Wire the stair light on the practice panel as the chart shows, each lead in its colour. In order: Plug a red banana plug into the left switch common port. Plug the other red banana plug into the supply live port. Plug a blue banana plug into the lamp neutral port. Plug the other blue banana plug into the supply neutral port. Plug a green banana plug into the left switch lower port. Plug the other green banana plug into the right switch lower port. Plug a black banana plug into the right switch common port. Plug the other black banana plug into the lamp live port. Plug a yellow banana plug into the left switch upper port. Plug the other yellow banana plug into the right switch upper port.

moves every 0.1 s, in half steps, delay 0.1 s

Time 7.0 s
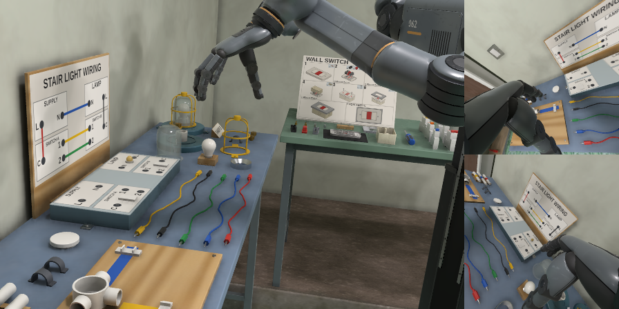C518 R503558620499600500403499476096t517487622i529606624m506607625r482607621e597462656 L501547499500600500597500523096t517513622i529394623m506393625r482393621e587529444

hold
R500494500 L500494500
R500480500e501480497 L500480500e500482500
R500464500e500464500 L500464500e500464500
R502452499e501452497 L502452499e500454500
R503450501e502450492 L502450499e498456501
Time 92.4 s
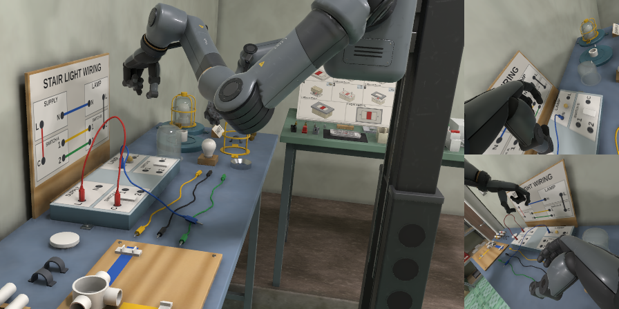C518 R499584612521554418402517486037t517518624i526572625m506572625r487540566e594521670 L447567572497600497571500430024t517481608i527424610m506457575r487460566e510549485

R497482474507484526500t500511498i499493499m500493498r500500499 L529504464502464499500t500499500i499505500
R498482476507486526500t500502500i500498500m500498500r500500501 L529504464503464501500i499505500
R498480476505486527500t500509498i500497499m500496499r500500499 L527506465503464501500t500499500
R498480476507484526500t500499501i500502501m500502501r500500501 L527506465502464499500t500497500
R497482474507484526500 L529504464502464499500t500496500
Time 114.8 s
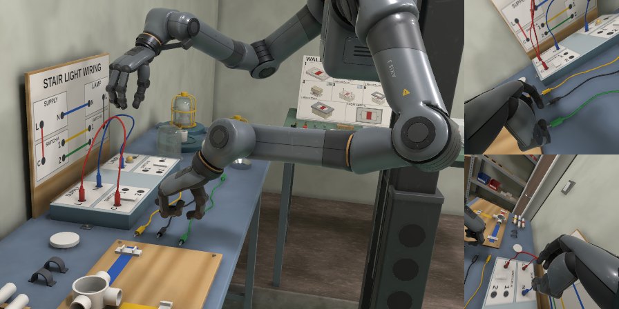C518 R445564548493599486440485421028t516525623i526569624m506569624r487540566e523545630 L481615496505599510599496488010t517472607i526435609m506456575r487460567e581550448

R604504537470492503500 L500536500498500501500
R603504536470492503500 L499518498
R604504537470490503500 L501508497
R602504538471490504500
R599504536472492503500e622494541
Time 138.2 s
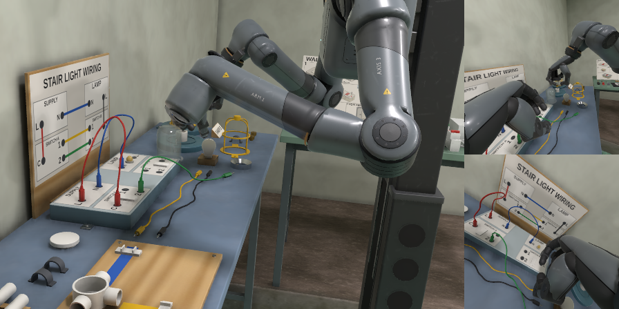C518 R486574582499600495404500528007t518530607i525562608m506544574r487540566e571565629 L486572529526577558555537426024t517473623i525433624m506432625r487460567e566553448

R533540548498538501500 L510480544503518530500
R532542547497538499500e558494503 L509480543503518530500
R533542548497536499500 L510482540503518530500
R533542548498536501500 L508484536502516529500
R534540547498538501500 L506486528501512520500
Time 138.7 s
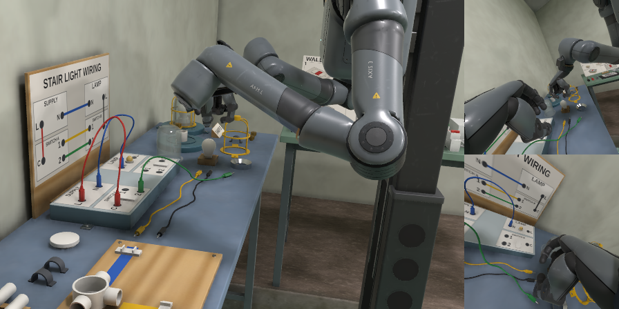C518 R495586595496600493420501559009t517529607i526564609m506544575r487540566e589564630 L488567540513582556529551419026t517475624i525432625m506432625r487460567e563555451

R534540547497538499500 L504492516502508512500
R533542544497536499500 L501496506
R529544541498534501500e538488491
R522552533498526501500e529490496
R515562524500516500500e520494496
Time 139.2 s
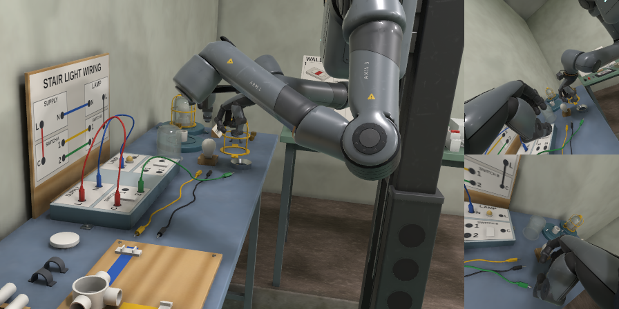C518 R504597607493599492444503583009t517529607i526564609m506544575r487540567e602560627 L489566543509582557520554418026t517475624i525432625m506432625r487460567e561556452

R508572511500508500500e510496497
R504574503500504500500e502498499
R500570500
R499560498
R499540498
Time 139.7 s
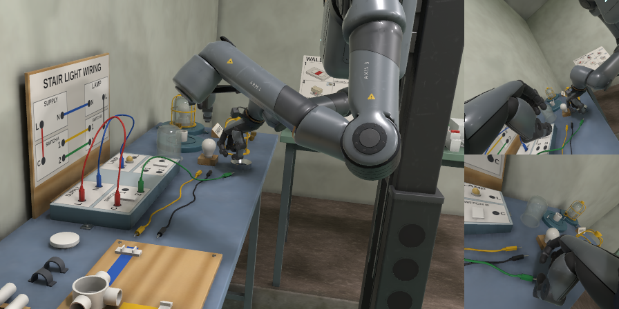C518 R505617610493599492449503586009t517529607i526564609m506544575r487540567e605560626 L489566543509582557521554419026t517475624i525432625m506432625r487460567e561556452

R500520500
R500508500
hold
hold
hold
R503508501
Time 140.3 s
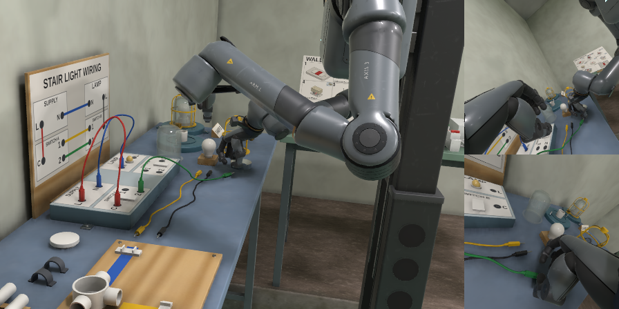C518 R505621609493599492449503586009t517529607i526564609m506544575r487540567e604560626 L489566543509582557521554419026t517475624i525432625m506432625r487460567e561556452

R503518501
R503524501502500499500
R500526500
R500524500
R500522500
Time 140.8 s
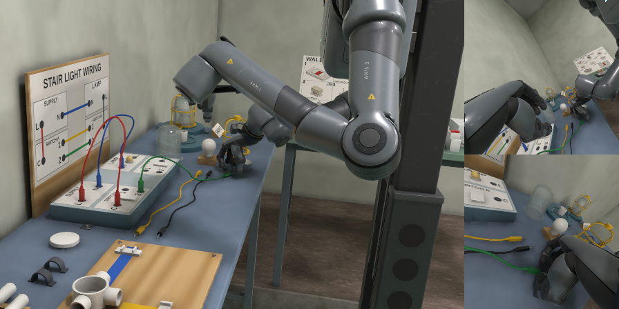C518 R506626610493600493449503586009t517529607i526564609m506544575r487540567e604561625 L489566543509582557521554419026t517475624i525432625m506432625r487460567e561556452

R500518500
R500512500
R502508499500500500500
hold
Rt500499501
hold
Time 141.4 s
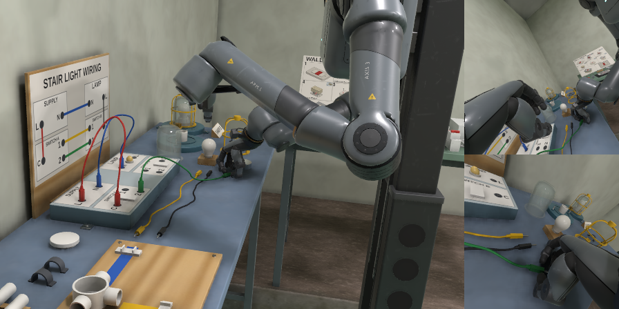C518 R505629610492599493449502586009t517529607i526564608m506544575r487540567e603561625 L489566543509582557521554419026t517475624i525432625m506432625r487460567e561556452

Rt500502501i500499501
Rt500504501i499496501
hold
Ri499496500
Rt500502500i499496500
Ri499496500
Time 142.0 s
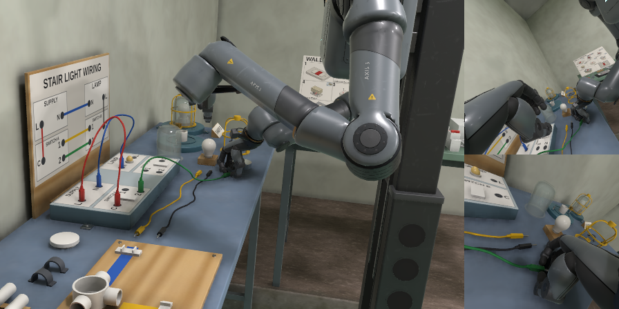C518 R506629610492599493449502586004t517532607i525560608m506544575r487540567e603561625 L489566543509582557521554419026t517475624i525432625m506432625r487460567e561556452

Rt500502501i499496501
Rt500499500i500500501
Rt501503499i500498499m500500498r500500498
Rt501506497i500496497m500500497r500500497
Ri500495497m500500497r500500497
Rt501507498i500494498m500500497r500500497
Rt501505499i500496499m500500497r500500497
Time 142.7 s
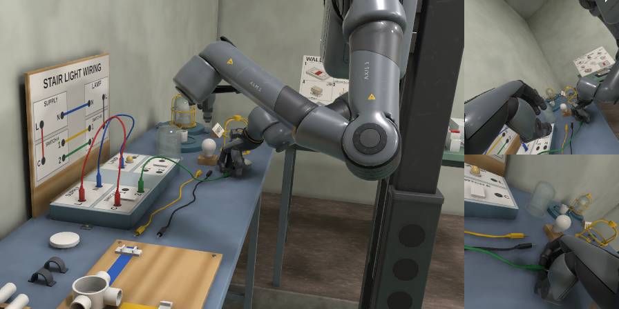C518 R505629610493599493449502586001t517533606i525556607m506544572r487540564e603561625 L489566543509582557521554419026t517475624i525432625m506432625r487460567e561556452

R500500500t501502500i500498500m500500497r500500497
R500496500
R501486502e502498508
R501476502t501504499i500497499r500501500e503496510
R500462500t500504499r500501501e506496506
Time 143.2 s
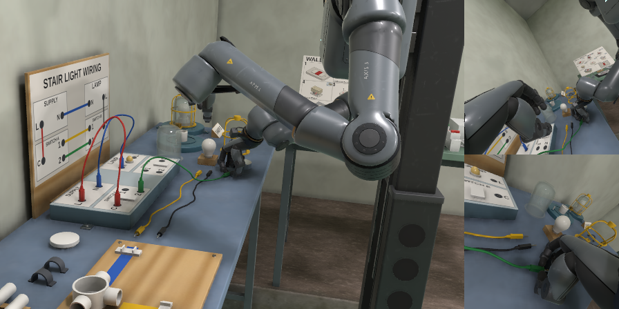C518 R506628610493600493449502586001t517533607i525556608m506544569r487540560e604561625 L489566543509582557521554419026t517475624i525432625m506432625r487460567e561556452

R499452498498500501500e508494502
R498448496494496501500i500496498e511492508
R494454492485490501500
R489464488477486503500t501504499i500495498r500500499
R486472487472482503500
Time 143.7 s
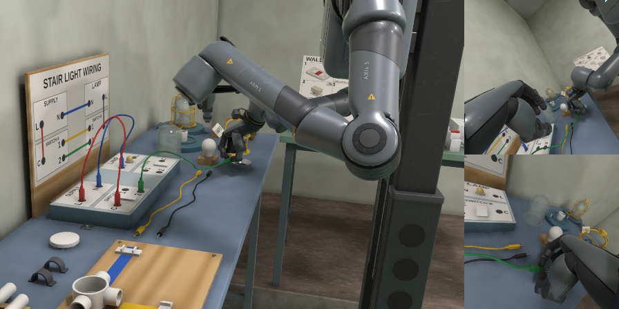C518 R505616608492599487446507584000t517534607i525556608m506544568r487541561e606559627 L489566543509582557521554419026t517475624i525432625m506432625r487460567e561556452

R487476484468480504500t501506498i499494497m500500498r500501498
R484476483468480504500
R483478482468480504500t501508497i499493496m500500497r500501498
R483478482466480505500t501507497e495484537
R484478483466482505500t501506498i499494497m500501498r500500498e492482540
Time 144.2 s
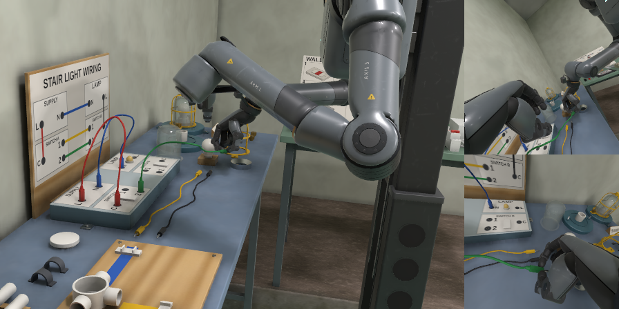C518 R501609603494591458431527567000t517534607i525556609m506544566r487542559e607555634 L489566543509582557521554419026t517475624i525432625m506432625r487460567e561556452

R484478483468482504500t502507497m500501498
R484478483468480504500i500492496
R483478482468480504500t502508497 L499500503
R483478482466480505500i499492495r500501500 L502502517
R485480481466480505500 L505504536
